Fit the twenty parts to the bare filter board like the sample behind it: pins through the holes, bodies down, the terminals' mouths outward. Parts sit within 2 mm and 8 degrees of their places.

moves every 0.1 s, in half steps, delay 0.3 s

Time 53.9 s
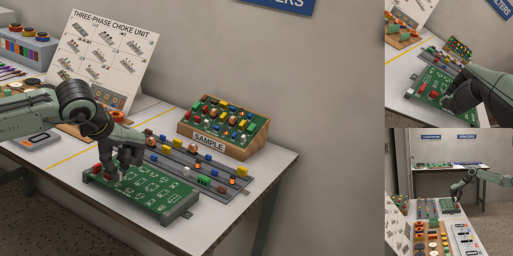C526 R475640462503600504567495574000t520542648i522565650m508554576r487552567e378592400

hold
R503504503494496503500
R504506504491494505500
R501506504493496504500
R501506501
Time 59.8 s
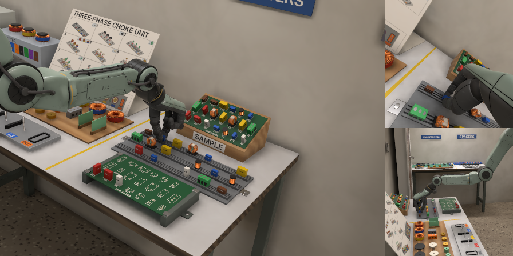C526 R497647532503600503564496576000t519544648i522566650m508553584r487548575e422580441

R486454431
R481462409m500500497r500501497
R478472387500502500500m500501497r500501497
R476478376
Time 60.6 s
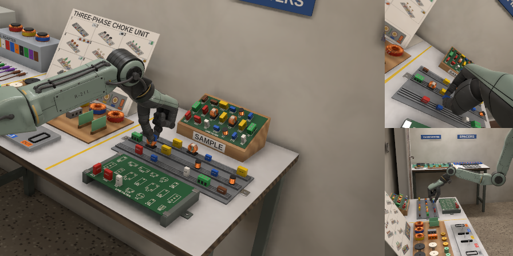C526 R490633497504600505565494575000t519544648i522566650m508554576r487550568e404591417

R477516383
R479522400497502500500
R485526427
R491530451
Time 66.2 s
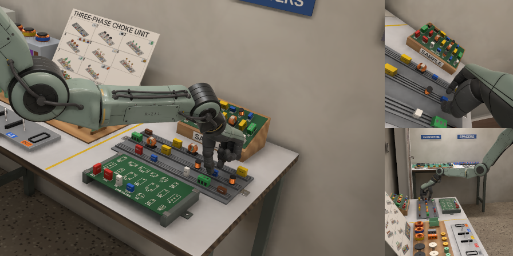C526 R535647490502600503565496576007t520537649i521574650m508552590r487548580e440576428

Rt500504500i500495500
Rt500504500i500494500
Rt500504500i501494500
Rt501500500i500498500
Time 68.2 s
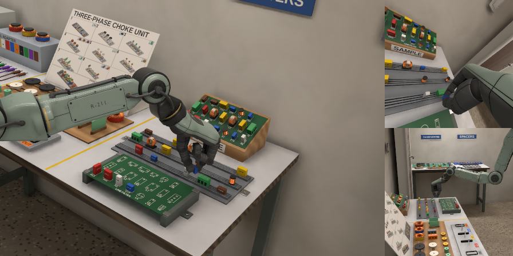C526 R517637471505600501599495514000t519544648i523566650m508552577r487550569e411589418

R445502442499566501500
R447506445497562500500
R454510453497554500500
R462516461497544503500
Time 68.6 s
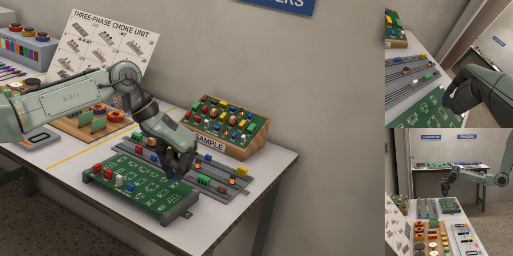C526 R503636456506600499591494460000t520544648i523566650m508554576r487551567e402591415

R474518472497532503500
R484520482497520503500
R493518493
R499510499
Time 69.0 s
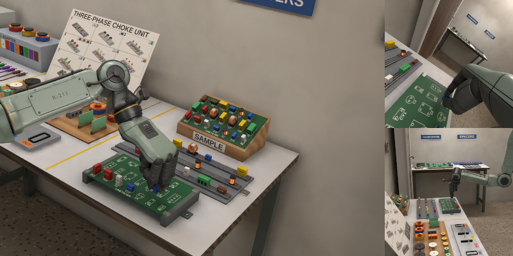C526 R496639449505600496577494436000t520544648i523566650m508554575r487551567e400591414

R500504500500500500500
hold
hold
Rt504516495
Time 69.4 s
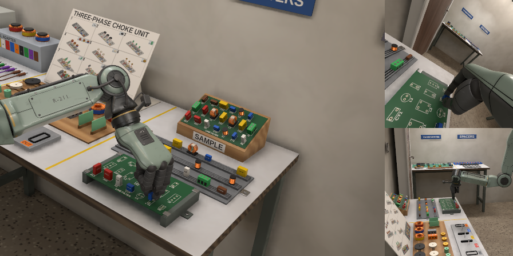C526 R495641448504600496574494433000t520544648i523566650m508554575r487551567e400591414

hold
hold
R500502500501500501500
R501504499504502504500
R501506499
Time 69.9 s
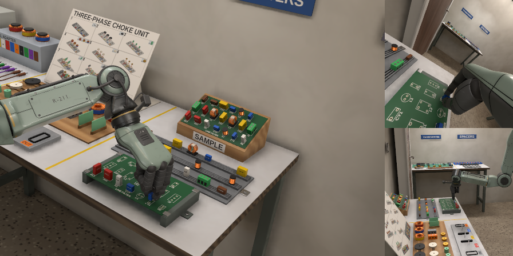C526 R495641448504600496574494433000t520544648i523566650m508554575r487551567e400591414

R501506499
R500508500
R500508500
hold
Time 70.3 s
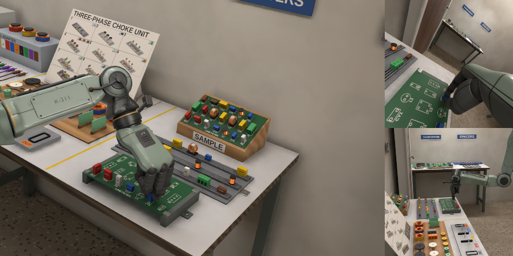C526 R495643448502600497574497432000t520544648i523566650m508554575r487551567e401591414

hold
hold
R500502500t502509497i501492497
Rt500501500i500499500
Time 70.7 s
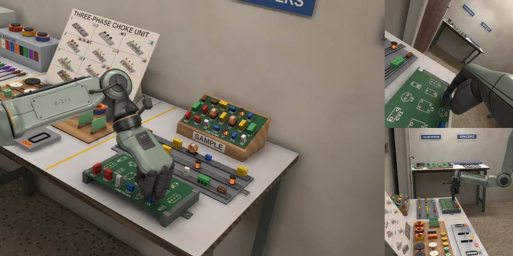C526 R495644448502600497574496432000t520544648i523566650m508554575r487551567e401591414

Rt500499500i500501500
hold
Rt500499500i500500499
R500500500t500498500i500501500
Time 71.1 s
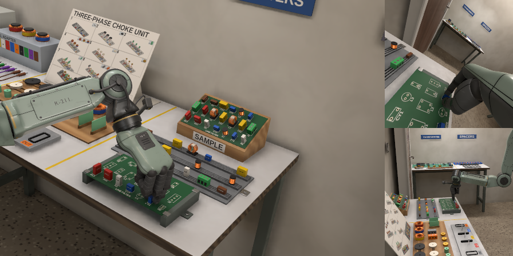C526 R495644448502600497574496432000t520543648i523568651m508554575r487551567e401591414

Rt500494500i499505500m500500501r500500501
Rt500489500i498511499m500499506r500498506
R500496500t500485500i498512499m500499507
R501490501499498501500t499486500i498509500m500499509r500499506
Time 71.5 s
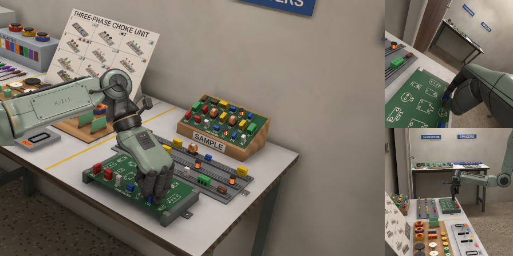C526 R495644448502600497574496432004t520539648i523570650m508554576r487551568e401591414

R511482509499488501500t500496501m500500505r500499507
R525478518500478500500t500503501r500499506
R540480526501464499500m500500503
R554484535501452499500t500504500r500500502
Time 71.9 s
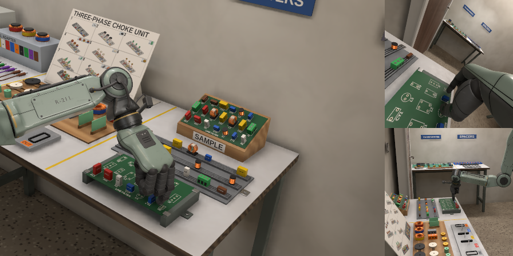C526 R497641449502600497578496437022t520526649i521582650m508553585r487549576e401591415

R565488541500442500500
R570492547500436500500m499500502
R571494549501434499500
R570496547503436497500
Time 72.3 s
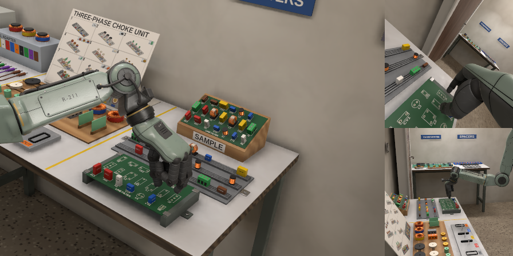C526 R508638456502600498594497466018t520531649i520582650m508553588r487548579e405591416

R567500544503438497500m500500501
R565502541501440499500
R565504541503442500500
R563506542503444500500
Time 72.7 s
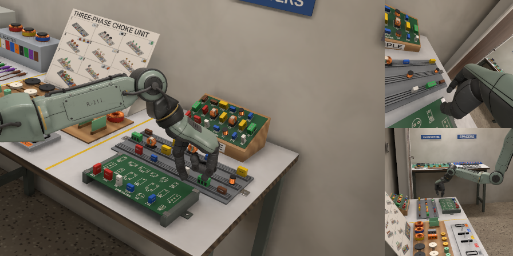C526 R523637467503600499599497514017t520531649i520582650m508553589r487549580e416588419

R561506540501446499500
R554508535501450499500
R548510529503456500500
R539514524503466500500
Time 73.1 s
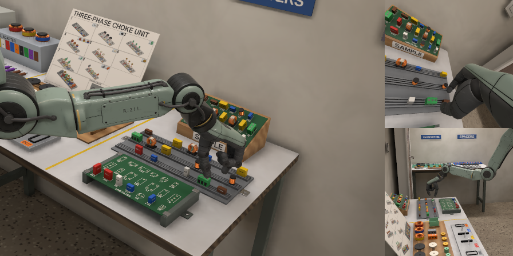C526 R537639476503600500584498555017t520531649i520582650m508553589r487549580e433581423

R529514520503476500500
R515514511501486499500
R507510505501494499500
hold
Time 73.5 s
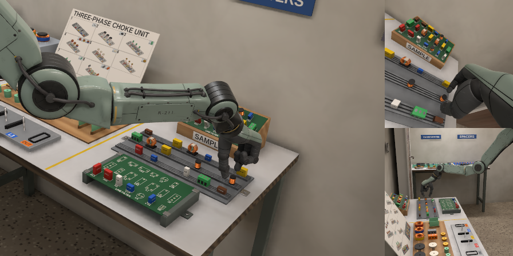C526 R546642482502600502565497576017t520531649i520582650m508553589r487549580e448571426

R500500500
hold
hold
hold
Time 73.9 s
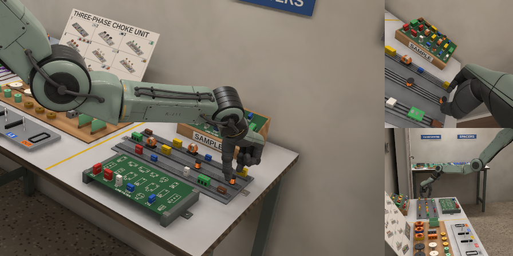C526 R547643482502600503564497577017t520531649i520582650m508553589r487549580e450569427

R499512499t500504500i500497500
R499524499t500506500i500495500
R500524500
R500516500t499505500i500495500
Rt499505500i500495500
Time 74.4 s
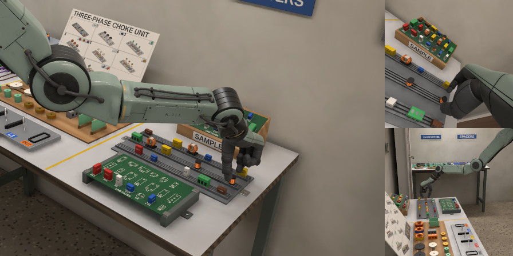C526 R546645482502600503564497577015t520533649i521580650m508553589r487549580e451569427

Rt500505500i501495500
Rt500505500i501495500
Rt500501500i500499500
Rt501507498i501493498m500500499r500500499
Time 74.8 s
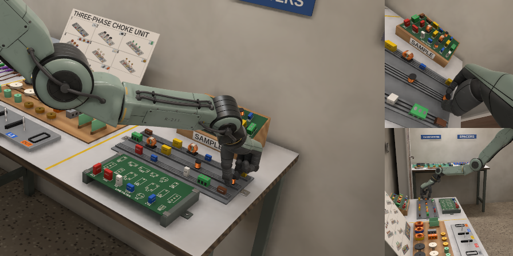C526 R546648482502600503564497577004t519540649i521574650m508553589r487549580e451568427

Rt502514495i502487495m500500496r500500496
Rt502518493i503482493
Rt502517494i503483494m500500496r500500496
R500492500t502518494m500500496r500500497
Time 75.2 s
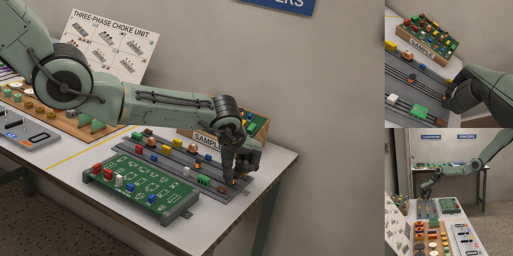C526 R546648482502600503564497577002t519541649i521572650m508553589r487549579e451568427

R496482498m500500496r500500497
R479476489m500500496r500500497
R460474480m500500496r500501497
R447476472
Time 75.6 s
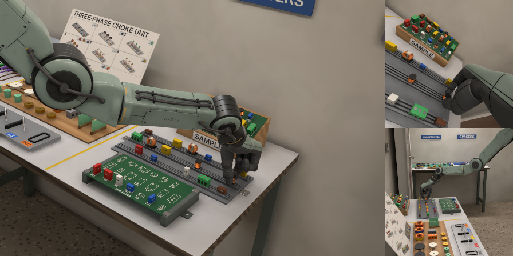C526 R546646482502600503564496577001t519542648i522571650m508553584r487549574e450569427

R436480466500502500500m500500497r500501497
R429482464t503517494m500500497r500501497
R420484460500502500500
R410488455501504501500m500501498r500501498
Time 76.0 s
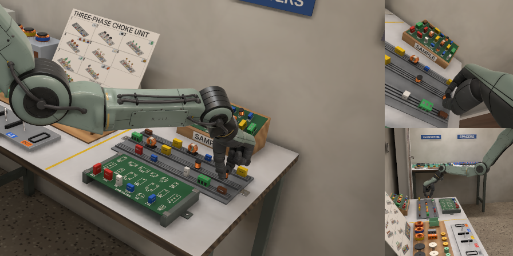C526 R535640476503600503565496576001t519542648i522572650m508553579r487550570e436579421

R399490449
R389492444499504501500
R389496444499504501500
R400502450
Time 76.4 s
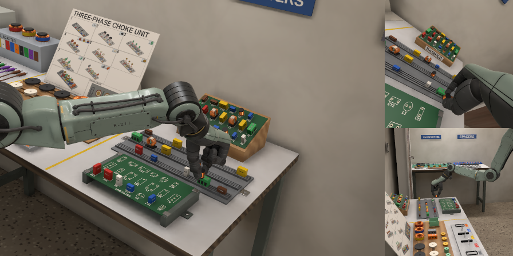C526 R516637466503600504566495575001t519543648i522572650m508554576r487551567e415589413

R418510458500502503500
R439518469t504517495r500501500
R461520481
R483516491500500500500
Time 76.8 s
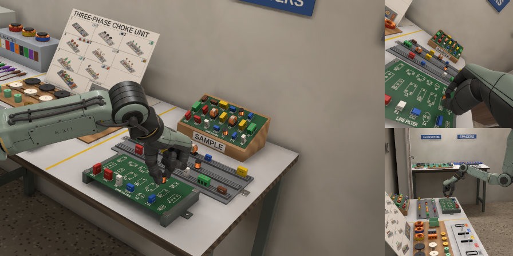C526 R494637455504600503568495573001t519543648i522572650m508554576r487551567e392592406

R497512497
R500508500
hold
hold
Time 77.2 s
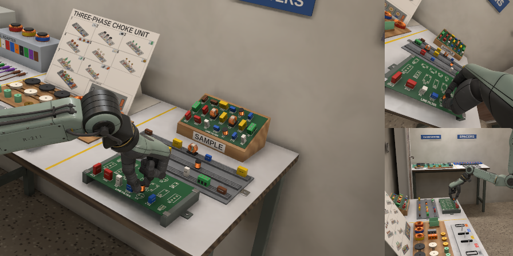C526 R489640453504600504569495573002t520542648i522572650m508554576r487552567e386592405

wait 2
R499502499500498500500
R497504497501496499500
R497506497
R499508499
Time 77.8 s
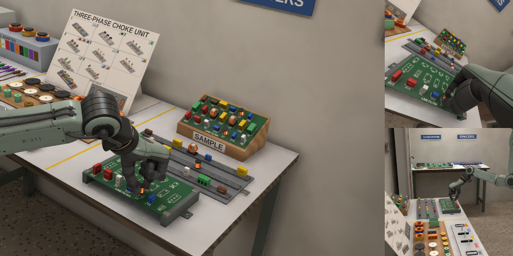C526 R489641453504600504568495573002t520542648i522572650m508554576r487552567e386592405

R500508500
R500508500
hold
hold
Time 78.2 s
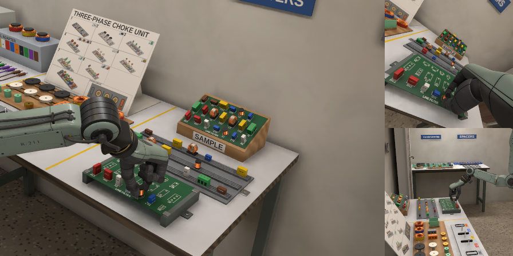C526 R488643452504600504567494574002t520542648i522572650m508554576r487552567e386592405

hold
R500502500t503513496i501487496
Rt501504499i500496499
R500502500t500499500i500501500
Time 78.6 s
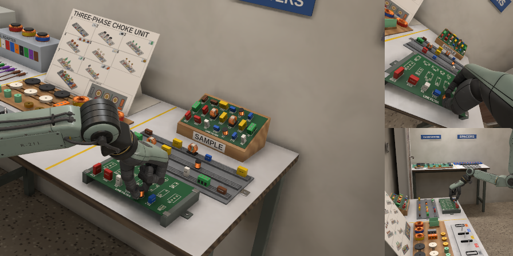C526 R488643452504600504567494574001t520542648i522572650m508554576r487552567e386592405

hold
Rt500499500
R500500500t500499500i500501500
Rt500497500i500502500
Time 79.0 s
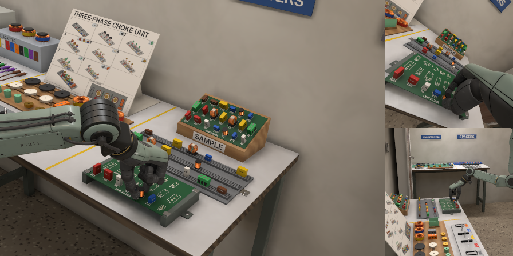C526 R488643452504600504567494574004t519541649i522574650m508554576r487552567e386592405

Rt500492500i499506500m500499503r500499504
R500496500t501491500m500498505r500497507
R501488501t501492500i499503500m500500507r500497508
R508474509t500498500i499500500m500501506r500498508
R517464522t499501500m500500504
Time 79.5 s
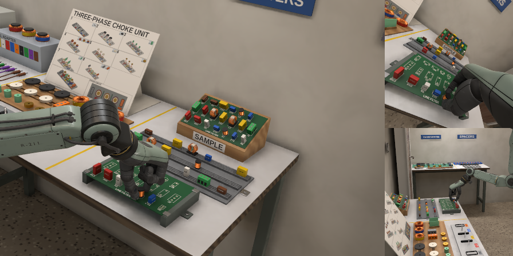C526 R488643452504600504567494574010t519536649i522578650m508553577r487551569e386592405

R536468546m500500503r500500504
R558478569499498501500m500500503
R573492585t500501500
R578502594499498501500m500500503
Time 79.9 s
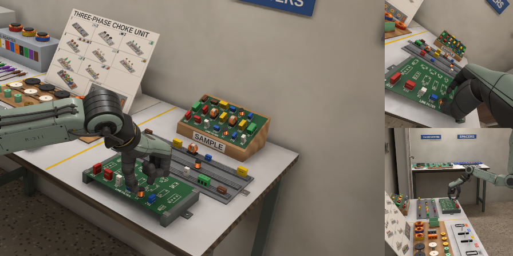C526 R491637456504600504567494574015t519532649i521579650m508553584r487548578e392592406

R570508585500496500500
R559514573m500500502
R543520553500500500500m500500502
R528520534500500500500
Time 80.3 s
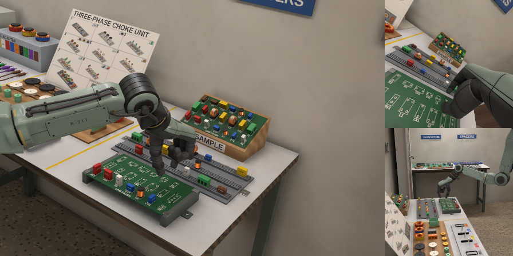C526 R507636475502600503566497575014t519533649i520579650m508553588r487548580e413589416

R516518518
R505514506
hold
R500502500
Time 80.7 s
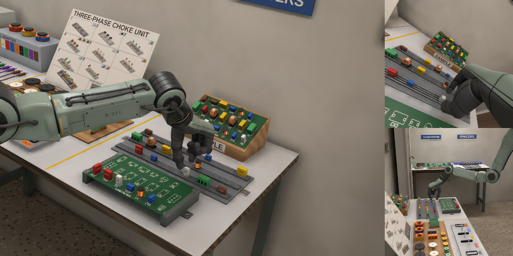C526 R516641486501600502565497576014t519533649i520579650m508553590r487548580e421586421

hold
hold
hold
hold
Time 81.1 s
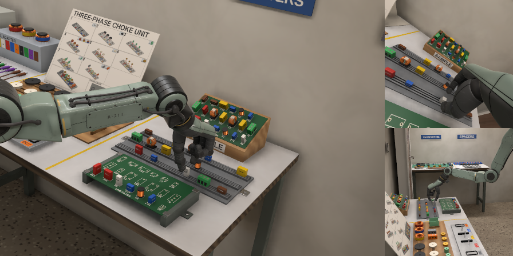C526 R516642486502600503565497576014t519533649i520579650m508553590r487548580e421586421

R499512499t500503500i500496500
R499524499t500505500i500495500
R500524500500498500500i500494500
R500516500t500504500i501494500
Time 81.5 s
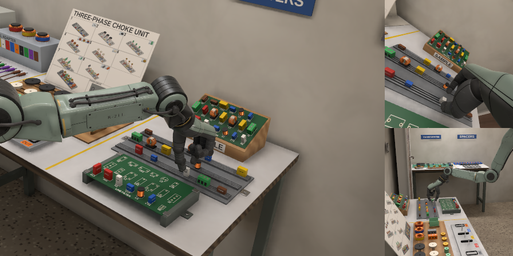C526 R516643486502600503565497576013t519534649i520578650m508553590r487548580e421586421

Rt500504500i501494500
Rt500504500i501494500
Rt500504500i501494500
Rt500504500i501494500
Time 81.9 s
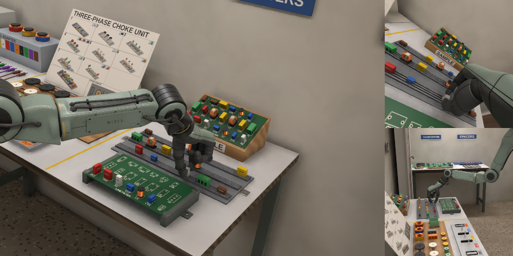C526 R516647486502600503565497576002t519540649i522570650m508553590r487548580e421586421

Rt500503499i500496498
R500502500t501509497i502490496m500500497r500500497
Rt502516494i503484493m500499496r500500496
R500498500t502517494i503483493
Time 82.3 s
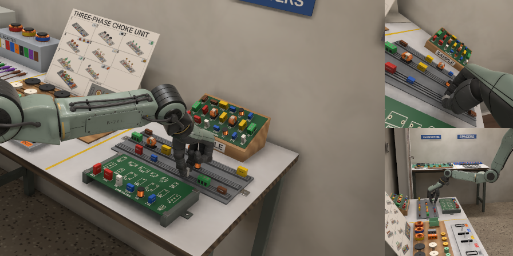C526 R516646486502600503565496576000t519542649i522567651m508553590r487548580e421586421

R500492500t502517494i503482493m500500496r500500497
R499484499500504500500m500500496r500500497
R495476486500518500500m500500496r500500497
R490472471501532499500i501482493m500500496r500500497
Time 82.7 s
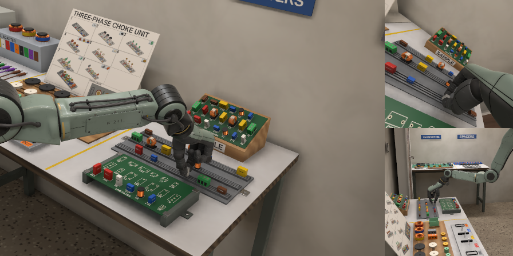C526 R516646486502600503565497576000t520543648i523566650m508552585r487549575e421586421

R485474457501546499500m500500496r500501497
R481476447499556499500
R480482442497560500500t503516495m500500497r500501497
R481486444500562500500
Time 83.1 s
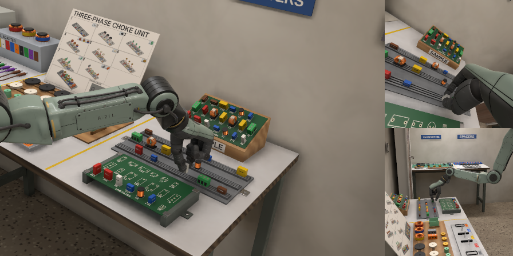C526 R513640478504600503584496555000t519544648i522567650m508552579r487549571e414589418

R480490442500566500500m500501498r500501498
R480492440497568500500
R480492437497570500500m500501498r500502499
R477496434497572500500
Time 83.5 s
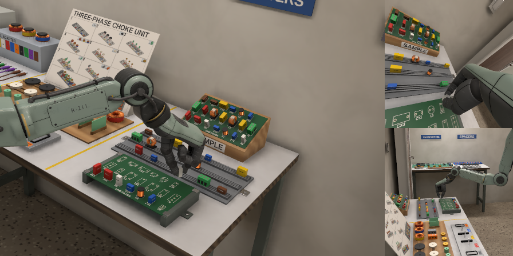C526 R509637465504600501600496509000t519543648i522566650m508553577r487550569e404591414

R477500434497572500500
R481504441497566500500
R485508451497554503500
R490514466497540503500
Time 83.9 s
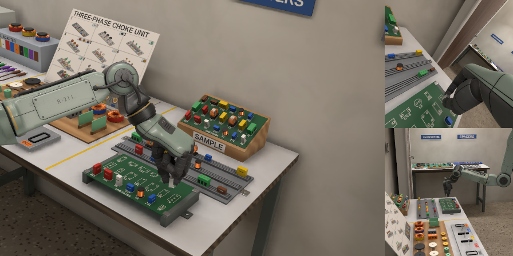C526 R504636451505600498590495456000t519543648i522566650m508554575r487552568e401591413

R493518477499526501500
R495516488499512501500
R497512497499504501500
R500506500
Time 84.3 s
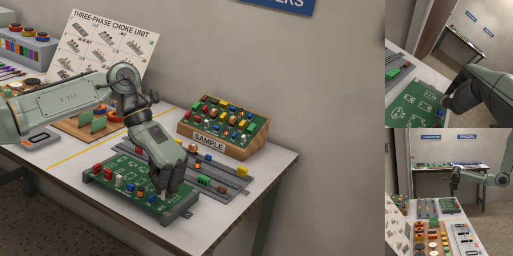C526 R502638444504600497575495435000t519543648i522566650m508554575r487552568e403591415

hold
hold
hold
hold
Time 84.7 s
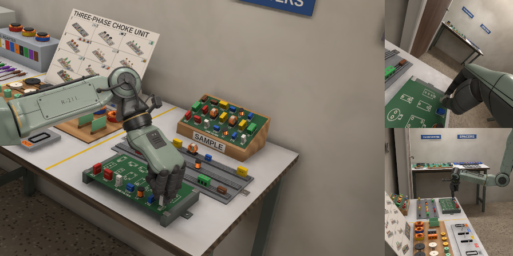C526 R502640444503600496574495433000t519543648i522566650m508554575r487552568e403591415

R500502500499496499500
R500504500499494499500
R500506500
R500508500
R500508500
R500508500
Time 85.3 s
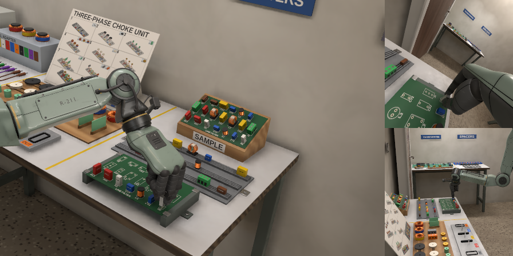C526 R502641444504600496576494435000t519543648i522566650m508554575r487552568e402591414

hold
Rt504517494i503483493
hold
hold
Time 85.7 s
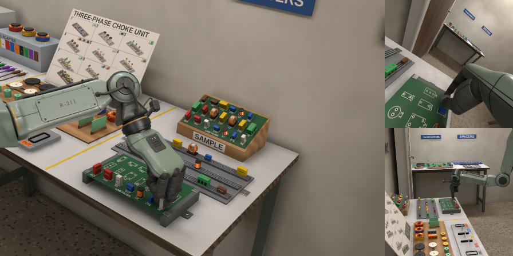C526 R502642444504600496576494435000t519543648i522566650m508554575r487552568e402591414

R500502500t502508498i502491497
Rt499500500i500499500
Rt500499500i500501500
Rt500499500
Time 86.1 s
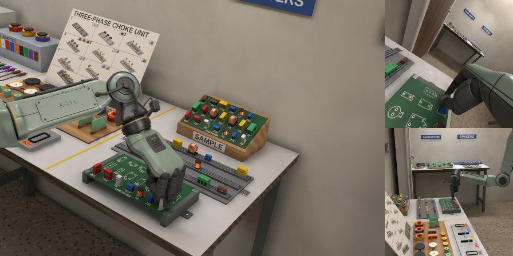C526 R502642444504600496576494435000t519543648i522567650m508554575r487552568e402591414

Rt500499500
R500500500t500499500i500501500
Rt500496500i499504500
R500498500t500495500i499505500
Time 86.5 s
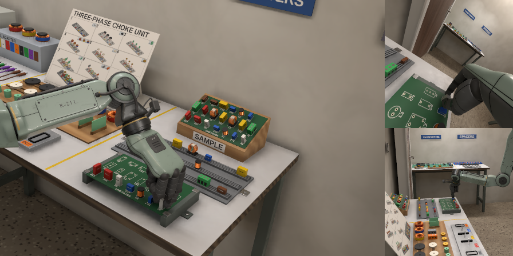C526 R502642444504600496576494435001t519541648i522568650m508554575r487552568e402591414

R500494500t500497500m500500502r500499502
R500488500t501500500i500503500r500498506
R500480500m500500506r500497508
R500472500i500501500m500499510r500498508
R500480500r500499506
